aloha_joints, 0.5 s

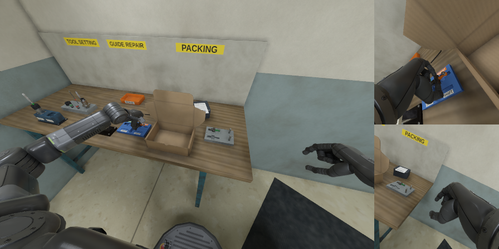R joints -21 60 35 138 67 -54 28, 382 -305 202, 36 34 -87, 91 8 41, 19, tips 15 23 125, 15 70 126, 6 44 74, -10 40 66, -21 39 60. L joints 43 66 -46 100 43 -58 33, 525 423 59, 9 16 -98, -100 -2 -9, 12, tips 17 -28 106, 17 -65 108, 6 -45 63, -10 -42 56, -22 -41 51. Torso joints 314. Base. Head 14 42. Camera 84 21 560, 70 18 -69, 24 -97 -1
[0.746, 1.160, -0.801, 1.737, 0.747, -1.011, 0.573, 0.12, 0.017, -0.028, 0.106, 0.017, -0.065, 0.108, 0.006, -0.045, 0.063, -0.010, -0.042, 0.056, -0.022, -0.041, 0.051, -0.365, 1.039, 0.611, 2.406, 1.163, -0.937, 0.494, 0.19, 0.015, 0.023, 0.125, 0.015, 0.070, 0.126, 0.006, 0.044, 0.074, -0.010, 0.040, 0.066, -0.021, 0.039, 0.060, 0.314, 0.000, 0.000, 0.000, 0.243, 0.735]

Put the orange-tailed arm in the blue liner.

[0.853, 1.054, -0.862, 1.532, 0.825, -1.041, 0.403, 0.00, 0.018, -0.036, 0.104, 0.019, -0.057, 0.104, 0.006, -0.045, 0.063, -0.010, -0.042, 0.056, -0.021, -0.041, 0.051, -0.365, 1.039, 0.613, 2.406, 1.165, -0.938, 0.494, 0.20, 0.015, 0.023, 0.125, 0.015, 0.071, 0.126, 0.006, 0.044, 0.075, -0.010, 0.040, 0.065, -0.021, 0.040, 0.060, 0.314, 0.000, 0.000, 0.000, 0.243, 0.735]
